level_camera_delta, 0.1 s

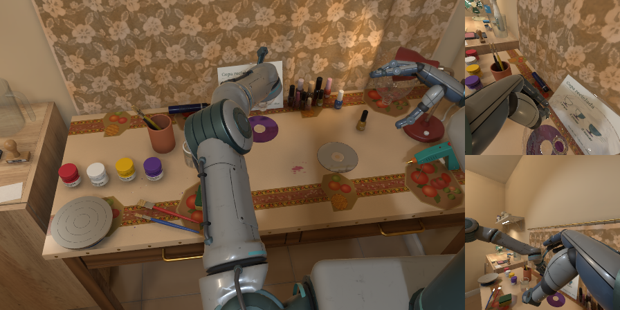R 311 536 606, -86 50 -12, -44 -58 68, 93, tips 15 -10 122, 21 103 119, 4 105 123, -13 105 119, -28 101 98. L 8 744 874, 25 75 62, 97 -19 -16, 0, tips 16 -42 121, 21 -57 122, 4 -52 123, -12 -51 120, -27 -52 107. Camera 1654, -1 76 65, 100 2 0

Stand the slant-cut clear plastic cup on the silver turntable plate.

R500500500 L495464492500499500500t501491496i500503498m501507497r500499500l500500500
